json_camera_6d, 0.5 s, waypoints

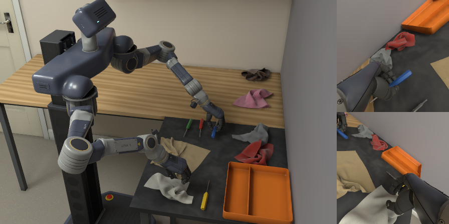R 38 262 1553, 4 76 65, 100 -2 -4, 27, tips 15 26 124, 21 68 125, 4 68 125, -13 69 121, -27 71 109. L 231 83 1890, 4 87 50, -95 -13 29, 12, tips 16 -33 124, 21 -61 126, 4 -60 125, -12 -56 122, -28 -56 110. Base. Camera 1129, -1 -84 -54
{"right": {"position": [0.038, 0.262, 1.553], "rotation": [0.022, -0.649, 0.760, 0.999, -0.019, -0.045], "gripper": 0.027, "thumb": [0.015, 0.026, 0.124], "index": [0.021, 0.068, 0.125], "middle": [0.004, 0.068, 0.125], "ring": [-0.013, 0.069, 0.121], "little": [-0.027, 0.071, 0.109]}, "left": {"position": [0.231, 0.083, 1.890], "rotation": [-0.318, 0.482, -0.816, -0.947, -0.128, 0.294], "gripper": 0.012, "thumb": [0.016, -0.033, 0.124], "index": [0.021, -0.061, 0.126], "middle": [0.004, -0.060, 0.125], "ring": [-0.012, -0.056, 0.122], "little": [-0.028, -0.056, 0.110]}, "base": [0.000, 0.000, 0.000]}

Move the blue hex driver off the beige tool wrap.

{"right": {"position": [0.038, 0.262, 1.553], "rotation": [0.024, -0.649, 0.761, 0.999, -0.017, -0.046], "gripper": 0.027, "thumb": [0.015, 0.025, 0.124], "index": [0.021, 0.068, 0.125], "middle": [0.004, 0.067, 0.125], "ring": [-0.013, 0.069, 0.121], "little": [-0.027, 0.071, 0.109]}, "left": {"position": [0.244, 0.093, 1.919], "rotation": [-0.318, 0.482, -0.816, -0.947, -0.126, 0.294], "gripper": 0.000, "thumb": [0.016, -0.056, 0.116], "index": [0.021, -0.047, 0.121], "middle": [0.004, -0.053, 0.122], "ring": [-0.012, -0.054, 0.121], "little": [-0.028, -0.055, 0.110]}, "base": [0.000, 0.000, 0.000]}
